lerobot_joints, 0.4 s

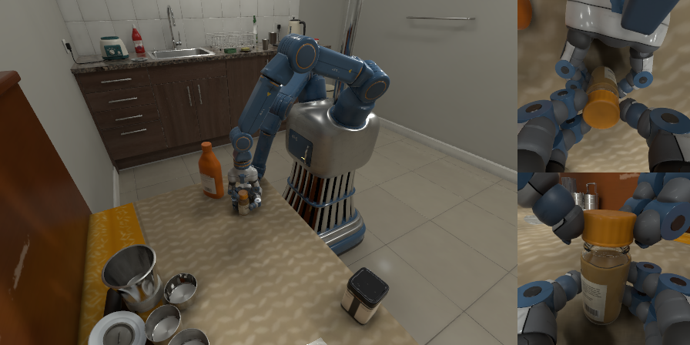R joints -29 112 -31 73 -14 -82 104, 534 142 38, 65 75 -10, 76 -65 0, 36, tips 0 -30 115, 15 29 116, -16 29 117. L joints -12 66 -19 85 -10 30 -14, 537 148 107, 3 4 -100, -90 44 0, 27, tips 0 26 115, 15 -25 116, -16 -24 117. Torso joints 81. Camera 802 794 681, -37 -73 -57, -89 46 -1
{"right_j1.pos": -28.7, "right_j2.pos": 111.8, "right_j3.pos": -31.4, "right_j4.pos": 73.1, "right_j5.pos": -13.8, "right_j6.pos": -81.9, "right_j7.pos": 104.2, "right_grip.pos": 32, "right_thumb_x.pos": 0.0, "right_thumb_y.pos": -30.2, "right_thumb_z.pos": 115.4, "right_index_x.pos": 14.7, "right_index_y.pos": 28.6, "right_index_z.pos": 116.4, "right_middle_x.pos": -15.5, "right_middle_y.pos": 28.9, "right_middle_z.pos": 116.7, "left_j1.pos": -11.8, "left_j2.pos": 66.3, "left_j3.pos": -19.4, "left_j4.pos": 85.5, "left_j5.pos": -9.8, "left_j6.pos": 29.8, "left_j7.pos": -13.9, "left_grip.pos": 24, "left_thumb_x.pos": 0.0, "left_thumb_y.pos": 25.6, "left_thumb_z.pos": 115.1, "left_index_x.pos": 14.9, "left_index_y.pos": -24.7, "left_index_z.pos": 116.2, "left_middle_x.pos": -16.3, "left_middle_y.pos": -24.0, "left_middle_z.pos": 116.7, "t1.pos": 81.3}

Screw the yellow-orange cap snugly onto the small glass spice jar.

{"right_j1.pos": -28.7, "right_j2.pos": 111.7, "right_j3.pos": -31.5, "right_j4.pos": 73.1, "right_j5.pos": -13.9, "right_j6.pos": -82.0, "right_j7.pos": 104.2, "right_grip.pos": 19, "right_thumb_x.pos": 0.0, "right_thumb_y.pos": -14.6, "right_thumb_z.pos": 108.6, "right_index_x.pos": 15.3, "right_index_y.pos": 17.7, "right_index_z.pos": 112.7, "right_middle_x.pos": -14.6, "right_middle_y.pos": 16.2, "right_middle_z.pos": 111.9, "left_j1.pos": -4.7, "left_j2.pos": 65.3, "left_j3.pos": -9.4, "left_j4.pos": 84.7, "left_j5.pos": -26.8, "left_j6.pos": 32.2, "left_j7.pos": -48.6, "left_grip.pos": 11, "left_thumb_x.pos": 0.0, "left_thumb_y.pos": 11.8, "left_thumb_z.pos": 108.8, "left_index_x.pos": 12.2, "left_index_y.pos": -12.6, "left_index_z.pos": 111.2, "left_middle_x.pos": -12.6, "left_middle_y.pos": -13.0, "left_middle_z.pos": 111.8, "t1.pos": 81.2}
